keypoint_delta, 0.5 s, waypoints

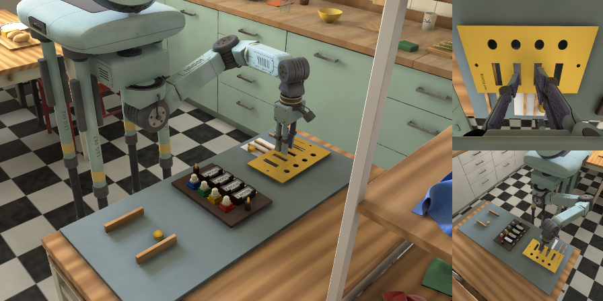R 196 708 1183, 0 100 0, -71 0 -70, 31. Base. Camera 770, 1 53 85, 100 -1 0

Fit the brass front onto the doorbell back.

R501523500500501499500501499 B500500500
